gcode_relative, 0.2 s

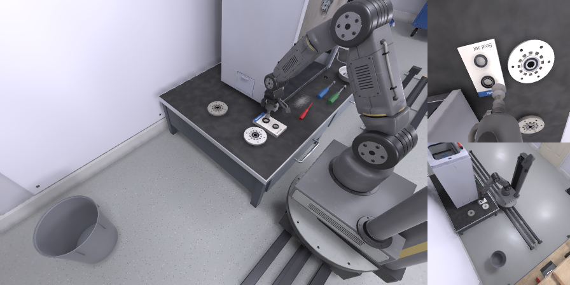R 470 -81 406, 0 0 -100, 0 100 0, 40. Base. Camera 125 598 1101, 46 -43 -77, -70 -71 -2

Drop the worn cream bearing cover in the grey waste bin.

G91 G1 X42.1 Y16.1 Z-1.6
